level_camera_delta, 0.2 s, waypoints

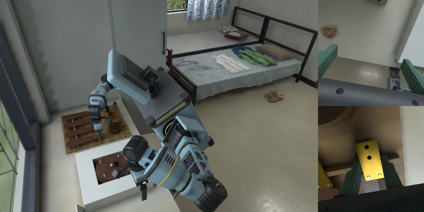R -404 1053 1148, 0 100 0, 40 0 -91, 34. L -78 784 560, 0 100 1, -39 0 92, 110. Base. Camera 1089, 0 58 82, 100 0 0

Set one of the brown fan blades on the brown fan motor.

R501492495500501499487 L500500500499500500500 B500500500
